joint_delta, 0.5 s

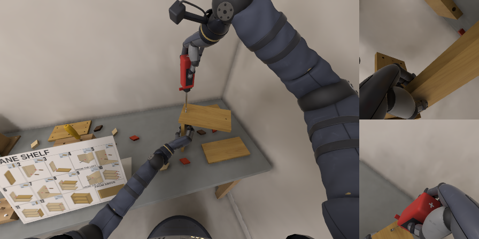R joints 92 25 -58 98 68 -94 49, 554 -31 461, 1 10 -100, 94 34 4, 35, tips 17 25 124, 22 75 126, 6 75 125, -12 67 122, -28 71 109. L joints 6 11 -35 96 -42 14 -39, 549 -29 173, 97 -15 21, 16 99 -6, 11, tips 15 -33 125, 22 -58 126, 4 -60 125, -13 -60 121, -28 -58 109. Torso joints 782. Base. Head 0 47. Camera 130 0 673, 68 0 -73, 0 -100 0

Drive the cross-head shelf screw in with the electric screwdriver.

R487505496511492507504485t506552470i498463486m499480492r500500500l500500500 L499499502498502502501489t506466484i498517493m500506497r501503499l501501500
